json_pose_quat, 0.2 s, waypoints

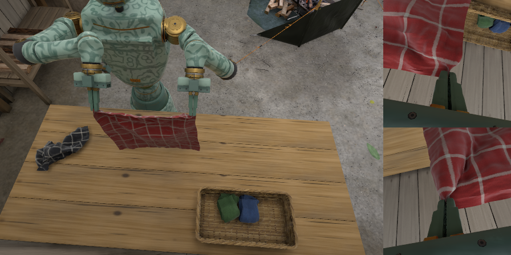R 571 -5 1239, 71 0 -70, -1 100 -1, 2. L 569 349 1242, 74 0 -67, 0 100 0, 2. Base. Camera 988 364 1900, -48 -2 -88, -6 100 1
{"right": {"position": [0.571, -0.005, 1.239], "rotation": [0.386, -0.005, 0.923, -0.004], "gripper": 0.002}, "left": {"position": [0.569, 0.349, 1.242], "rotation": [0.408, -0.001, 0.913, 0.002], "gripper": 0.002}, "base": [0.000, 0.000, 0.000]}

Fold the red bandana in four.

{"right": {"rotation": [0.385, -0.005, 0.923, -0.004], "gripper": 0.000}, "left": {"position": [0.569, 0.348, 1.242], "rotation": [0.407, -0.001, 0.913, 0.003], "gripper": 0.000}}
